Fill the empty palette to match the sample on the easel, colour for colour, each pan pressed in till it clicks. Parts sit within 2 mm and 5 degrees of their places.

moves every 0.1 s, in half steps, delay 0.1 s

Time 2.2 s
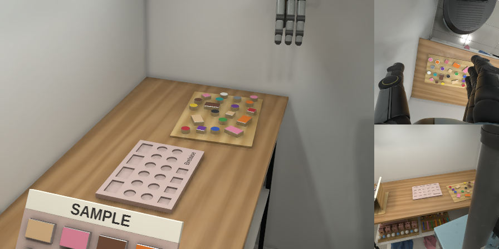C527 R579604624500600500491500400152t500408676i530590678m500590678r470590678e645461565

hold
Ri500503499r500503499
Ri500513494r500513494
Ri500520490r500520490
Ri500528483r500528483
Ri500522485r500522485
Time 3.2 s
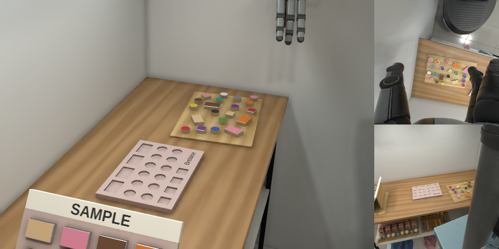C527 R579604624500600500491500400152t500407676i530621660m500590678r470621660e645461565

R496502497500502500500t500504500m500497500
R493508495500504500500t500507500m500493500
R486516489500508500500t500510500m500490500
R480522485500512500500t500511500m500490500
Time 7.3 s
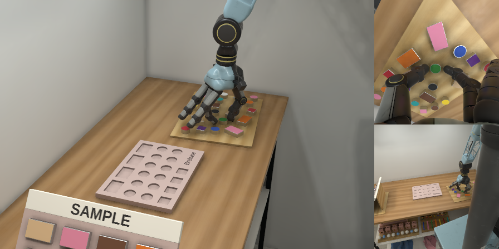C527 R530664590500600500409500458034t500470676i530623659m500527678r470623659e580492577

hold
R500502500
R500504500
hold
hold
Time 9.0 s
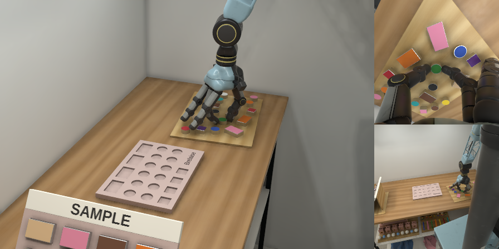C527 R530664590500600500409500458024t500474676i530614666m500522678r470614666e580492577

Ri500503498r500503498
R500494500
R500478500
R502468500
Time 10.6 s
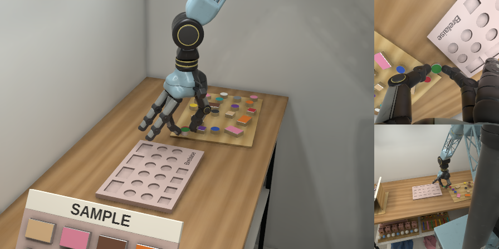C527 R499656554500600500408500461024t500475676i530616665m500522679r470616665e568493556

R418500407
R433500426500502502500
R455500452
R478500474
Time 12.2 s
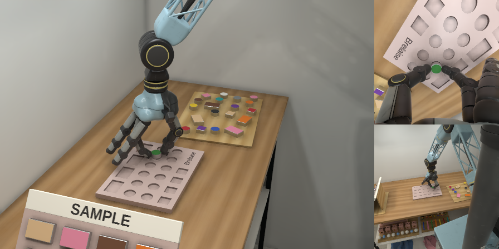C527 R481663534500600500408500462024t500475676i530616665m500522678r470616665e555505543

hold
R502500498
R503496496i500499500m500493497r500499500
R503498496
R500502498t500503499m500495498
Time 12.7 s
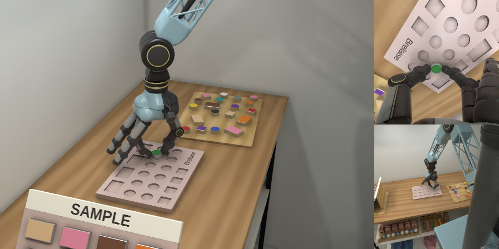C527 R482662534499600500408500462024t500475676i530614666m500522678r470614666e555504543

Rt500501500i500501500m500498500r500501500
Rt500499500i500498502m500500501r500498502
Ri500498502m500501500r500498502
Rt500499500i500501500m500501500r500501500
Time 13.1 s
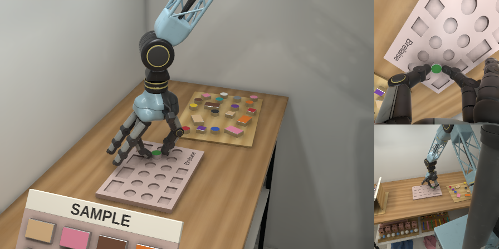C527 R482663534500600500408500462025t500474676i530614666m500523678r470614666e555504543

Rt500499500m500502500
Rt500496500m500504500
Rt500495500m500504500
Rt500495500m500504500
Rt500496500m500503500
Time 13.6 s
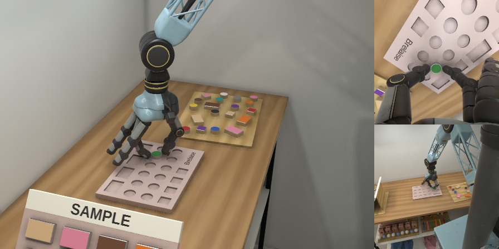C527 R482663534500600500408500462031t500472676i530615666m500525678r470615666e555504543

Rm500503500
hold
R500498500i500510491m500501500r500510491
R500492500t500501500i500510492m500497500r500510492
R504484503500500498500t500503500i500506495m500494499r500506495
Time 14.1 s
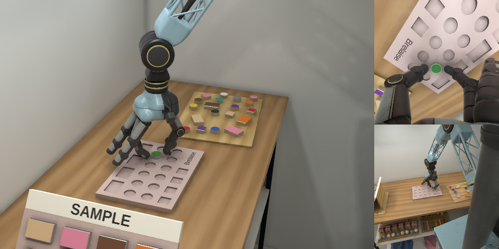C527 R482662534500600500408500462037t500468676i530617664m500528678r470617664e555504543

R515478507501500492500i500499500r500499500
R524480512504500488500t500502500i500503497m500501500r500503497
R525498510504500488500
R517516507503500492500
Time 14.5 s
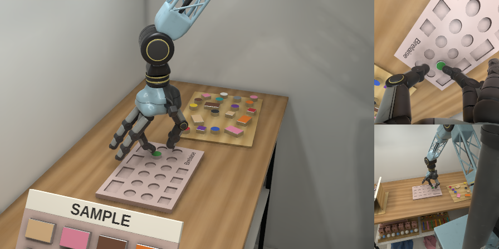C527 R485659536505600502408505462030t500471676i530621660m500525677r470621660e556502543

R508526503
R502522500
Rm500502502
R504518503
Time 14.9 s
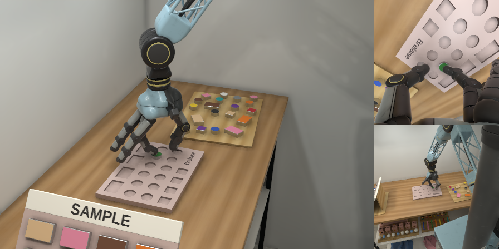C527 R486661536506600502408506462031t500471676i530624657m500525676r470624657e555503542

hold
R506516503
R506514503t500497500m500508504
R506502503m500509505
R506488503m500510505
R503484505500500502500m500510504
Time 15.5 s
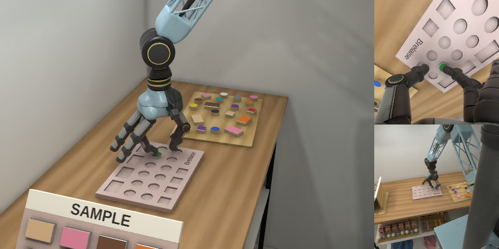C527 R486661536506600502408506462033t500469676i530624657m500526677r470624657e556503542

R506484511496502510500
R518484537496504510500m500499499
R528484565497506508500m500496498
R538488589497510504500m500495498
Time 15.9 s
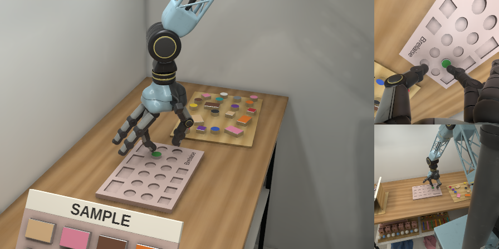C527 R488658539502600501407502463043t500468676i530624657m500535680r470624657e560499545

R547490605500512502500
R550496612500512500500
R550500614500512500500
R550506614500512498500
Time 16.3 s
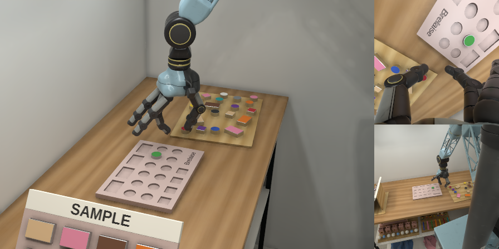C527 R497656559499600500405499470039t500468676i530624657m500530678r470624657e567495556

R548508611500512498500
R544510599500510500500
R537510583500508500500
R527506557
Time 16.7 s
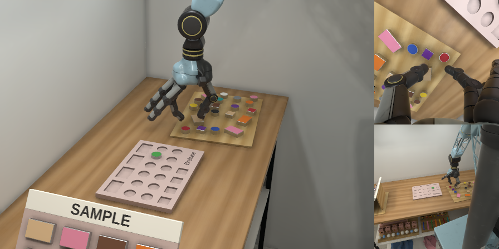C527 R506657582500600500403500478039t500468676i530624657m500530678r470624657e572494568

R514504535500504500500
R508502515
hold
hold
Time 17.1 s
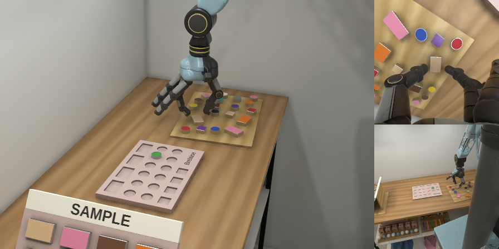C527 R510658591500600499402499481039t500468676i530624657m500530678r470624657e575495573

hold
R500506500
R500512502
R500524502
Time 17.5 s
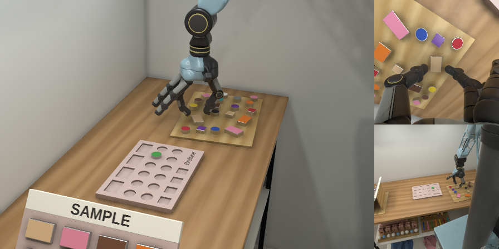C527 R510658591500600500402500481039t500468676i530624657m500530678r470624657e575495573

R502530502502500498500
R502528500
R500518498
hold
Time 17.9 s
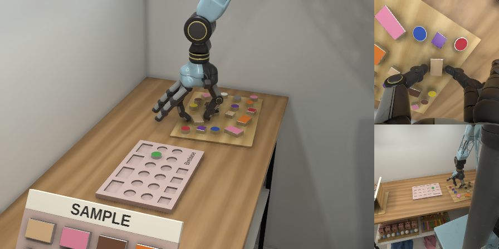C527 R510664591501600500402501480039t500468676i530624657m500530678r470624657e571498574

hold
R502504500
Rt500501500m500499500
Rt500504500m500496500
hold
Rt500504500
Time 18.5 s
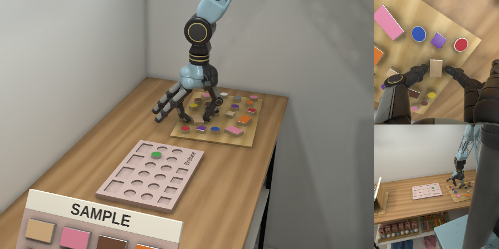C527 R510664591500600501402500480038t500469676i530624657m500530678r470624657e571499574

Rt500504500m500496500
Rt500504500m500496500
Rt500504500m500496500
Rt500505500m500496500
Rt500502499i500499501m500497499r500499501
Rt500503499i500493506m500495499r500493506
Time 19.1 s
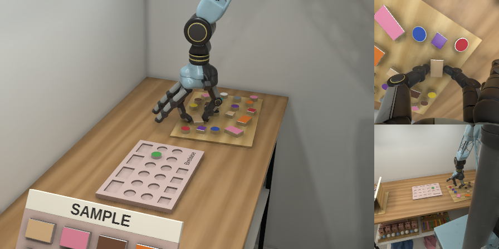C527 R511664591500600501402501480029t500473676i530624657m500526678r470624657e571499573

Rt500504499m500494499
Ri500492506r500492506
Ri500492506r500492506
Ri500492505r500492505
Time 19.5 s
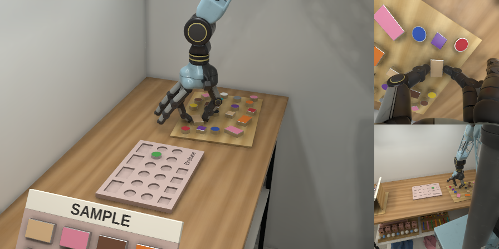C527 R510664591500600501402500480029t500473676i530616664m500525678r470616664e571499573

Ri500493505r500493505
R500502500
R500488500
R500474500
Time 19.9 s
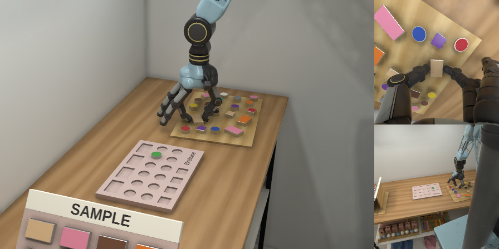C527 R510664591500600501402501480028t500473676i530609669m500525678r470609669e571499573

R497468495
R492474485500502500500
R475484457498506500500
R459490428500512500500
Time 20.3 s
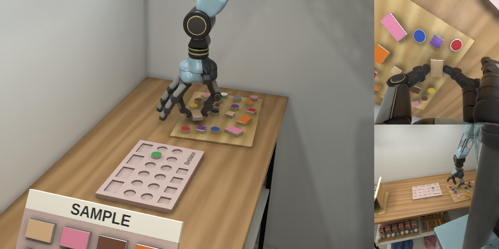C527 R509659589500600501402500482028t500473676i530608669m500525678r470608669e573495572

R443496403500516500500
R435500390500516500500
R434500386500516500500e459514430
R434500386500518500500
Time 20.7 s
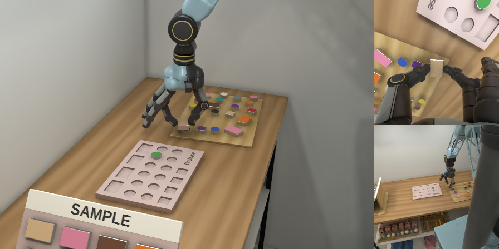C527 R498658569500600500400500492028t500473676i530608669m500525678r470608669e567496560

R434500386500518500500
R434502386500518502500
R434500386500516502500
R434500384500516502500
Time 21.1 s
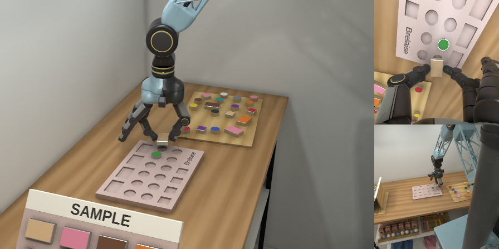C527 R484658545500600500400500506028t500473676i530608669m500525678r470608669e559500545

R432500383500518500500
R434500386500518500500
R434500386500518502500
R436500388500516502500
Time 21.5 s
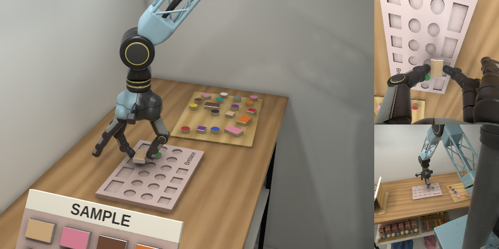C527 R471658521501600500402501518028t500473676i530608669m500525678r470608669e552506529

R440500397500516502500
R450500413500514502500
R464500439500510502500
R478500464
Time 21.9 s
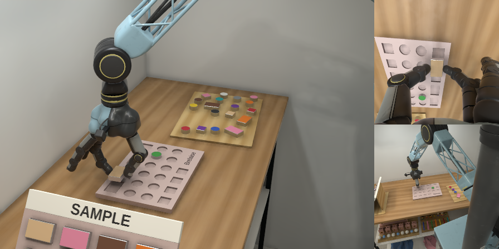C527 R459658501500600500404500529028t500473676i530608669m500525678r470608669e547514515

R490500484500502500500
hold
hold
hold
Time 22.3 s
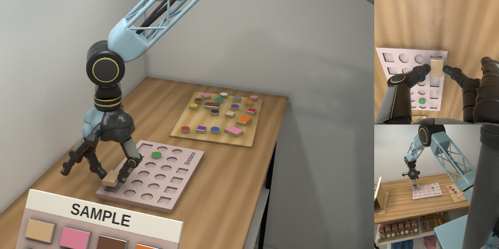C527 R457658498501600500405500531028t500473676i530608669m500525678r470608669e546517511

R504508501500502502500
R506516501
R506522501
R502522502t500502499m500496498
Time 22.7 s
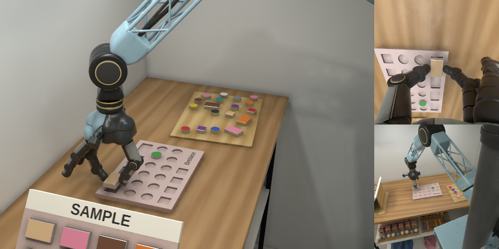C527 R458660498500600500405500531028t500473676i530608669m500525678r470608669e546517511

R500514500t500501500m500498500
Rt500499500m500501500
R500502500
Rt500499500m500501500
Rt500498500m500502500
Rt500496500m500504500
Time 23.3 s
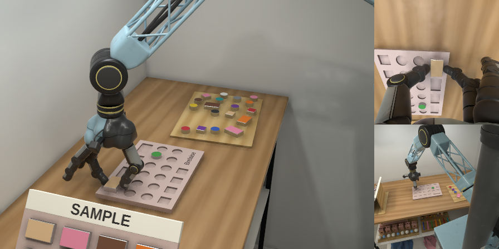C527 R458663498500600500405500531030t500473676i530608669m500526678r470608669e545518511

Rt500494500m500505500
Rt500494500m500505500
Rt500495500m500504500
hold
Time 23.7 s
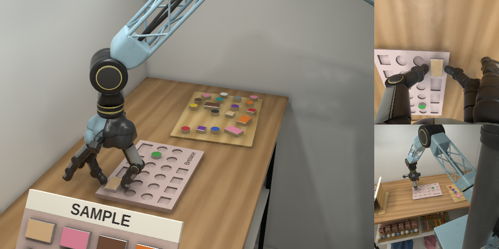C527 R458663498500600500405500531037t500469676i530608669m500530678r470608669e545519511

Rt500497501m500503501
R500500500t500501500i500515489m500497500r500515489
R500492500t500503500i500509493m500495499r500510493
R502484498500500498500i500503498m500494499r500503498
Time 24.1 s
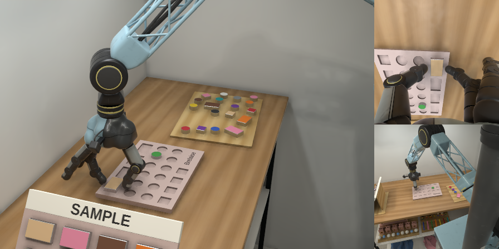C527 R458663498500600500405500531041t500467676i530616665m500531678r470616665e545518511

R517476495497500493500t500504499r500497502
R530480489496500487500t500500501i500508494m500502501r500507494
R528498490496500489500t500499500
R517518493497500491500
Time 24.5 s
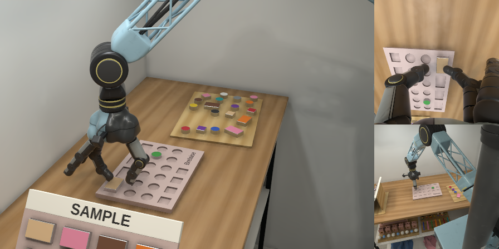C527 R462659497505600498405505531035t500469676i530620661m500527678r470620661e546516512

R509528497t500499500
R506526501
R506526499m500502501
Rm500502502
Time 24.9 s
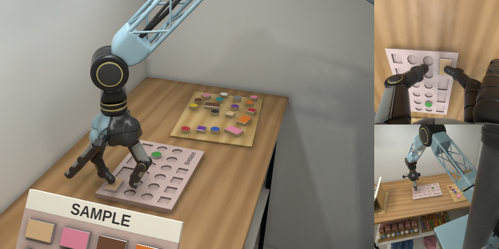C527 R463661496506600498405506531036t500468676i530623659m500528676r470624657e545517512

hold
hold
R506504499t500502500m500502503
R508488501t500501500m500503503
R509482506502502502500t500503499i500499500m500498501r500497503
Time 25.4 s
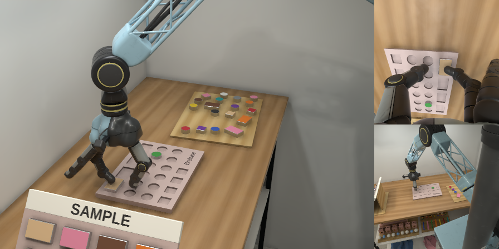C527 R463661496506600498405506531037t500469676i530623659m500529676r470624657e546517512

R511480518504504511500t500504499i500497503m500496499r500494505
R525482547504506511500i500496504r500493506
R539486582503510507500t500500501i500505495m500500501r500503498
R553490610500516502500t500500501i500505495m500499500r500504496
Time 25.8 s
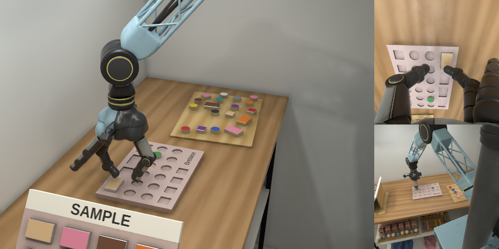C527 R466657500501600500406501534032t500472675i530619662m500527677r470620661e550510512

R559492621500518500500t500498501i500505496m500501501r500505495
R562494626500518498500i500505496
R562496626500518498500e527468571
R562500628500518500500i500504496
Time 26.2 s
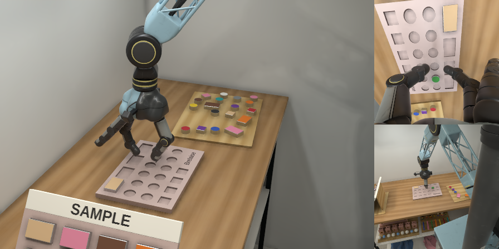C527 R477656524500600500410499544033t500471676i530621661m500528678r470624657e555502524

R562502628500518500500
R562504626500518498500
R562508624500518498500
R556510615500516498500
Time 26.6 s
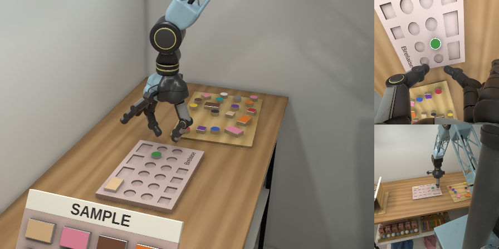C527 R490656550500600500417500556034t500471676i530624657m500528678r470624657e561496538

R548508599500514500500
R535504571500510500500
R523504544500508500500
R511502520
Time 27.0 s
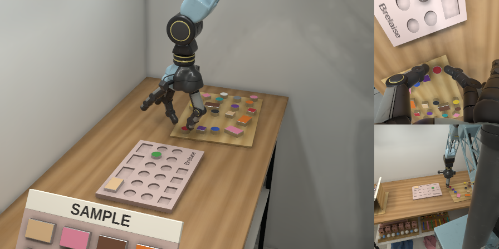C527 R500658571500600500423500564034t500471676i530625657m500528678r470624657e564495550

hold
hold
hold
R500506502
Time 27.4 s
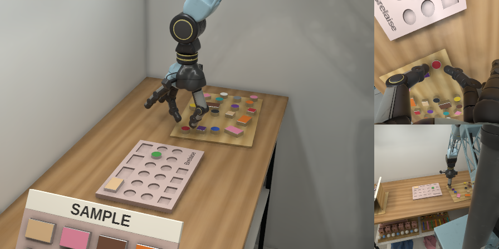C527 R501658573500600500424500565034t500471676i530625657m500528678r470624657e565495551

R502514502
R502524502
R500528500
R500526500
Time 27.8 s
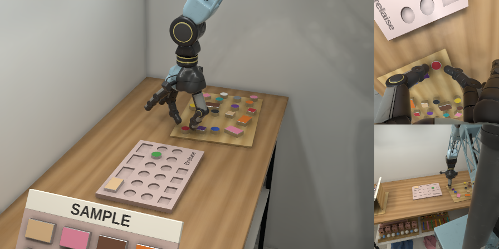C527 R501661574500600500424500565034t500471676i530625657m500528678r470624657e563497552

R500518500
R502508500
hold
Rt500502500m500498500
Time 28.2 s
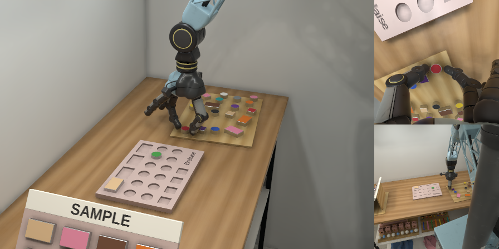C527 R501664574500600500424500565034t500471676i530625657m500528678r470624657e562499553

Rt500505500m500495500
hold
Rt500505500m500495500
Rt500505500m500495500
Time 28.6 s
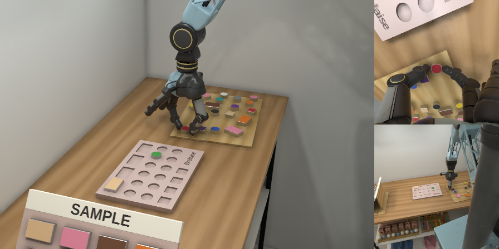C527 R501664573500600500424500565027t500473676i530625657m500524678r470624657e562499553

Rt500505500m500495500
Rt500502499i500499501m500497499r500500501
Rt500503499i500494505m500495498r500497503
Ri500493506r500494505
Rt500505499i500492506m500494498r500493506
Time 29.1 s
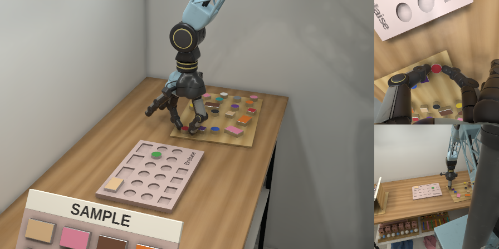C527 R501664574500600500424500565024t500474676i530622659m500522678r470623658e562499553

Ri500492506r500492506
Ri500492505r500492506
Ri500494504r500492506
R500500500i500495504r500493505
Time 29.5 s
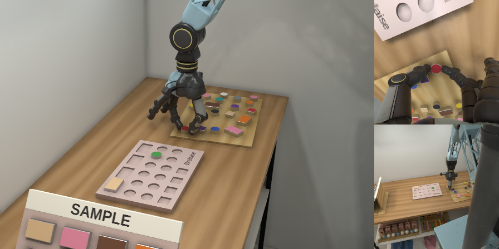C527 R501664574500600500424500565024t500475676i530612666m500522678r470614665e562499553

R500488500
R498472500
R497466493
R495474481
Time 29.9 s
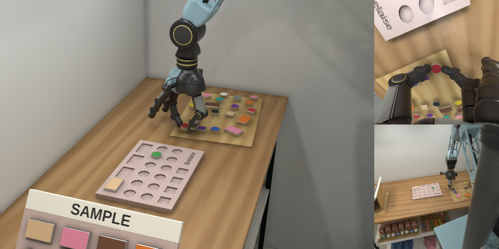C527 R501661573500600500424500565023t500475676i530609669m500522678r470608669e563497552

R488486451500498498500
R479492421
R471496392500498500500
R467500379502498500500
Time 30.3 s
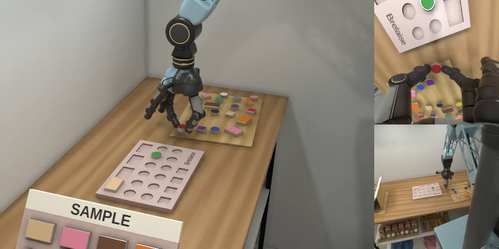C527 R498658562500600500423500564023t500475676i530608669m500522678r470608669e563495546

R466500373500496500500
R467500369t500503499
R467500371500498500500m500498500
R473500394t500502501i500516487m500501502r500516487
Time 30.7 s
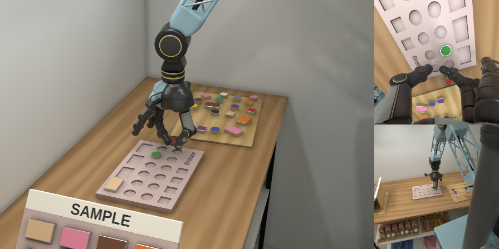C527 R492658536500600500422500563014t500479675i530608669m500516676r470608669e560496530

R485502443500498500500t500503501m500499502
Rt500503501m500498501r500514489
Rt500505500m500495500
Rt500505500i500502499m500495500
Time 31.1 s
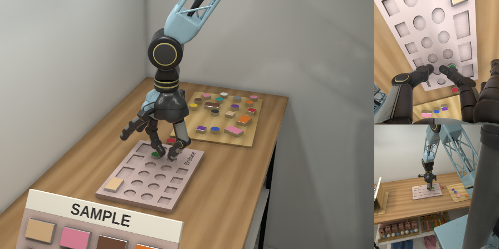C527 R489658525501600501422500562010t500482676i530623657m500515678r470624657e559498521

Rt500505500m500495500
Rt500505500m500495500
Rt500499500m500501500
R501498506500496500500t500495500m500506500
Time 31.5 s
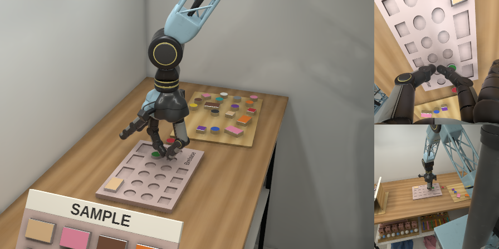C527 R489658525500600500422500562000t500487676i530625657m500510678r470625656e559498521

R501496516500492500500t500491500m500510500
R502492539500484500500t500489500m500512500
R502490559500474500500t500488500m500512500
R504492584500464500500t500490500m500509500
